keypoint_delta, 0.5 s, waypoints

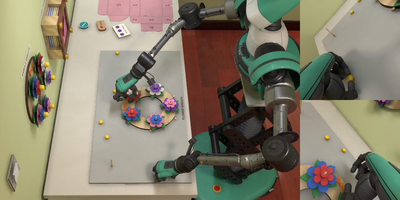R -77 1410 1172, 0 100 -2, -92 -1 -38, 16, tips 18 25 106, 17 69 107, 6 44 73, -10 41 65, -22 39 59. L 96 1480 821, 0 100 0, 97 0 -24, 6, tips 18 -31 106, 18 -60 108, 7 -44 71, -10 -41 63, -21 -39 57. Base. Camera 1491, 2 77 64, 100 -2 0

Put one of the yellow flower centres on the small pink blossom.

R449527589497500497503500505t500501500i500500500m500500500r500499501l500500500 L500500500495501501504501499t500499499i500503499m500500498r500500498l500500499 B500500500
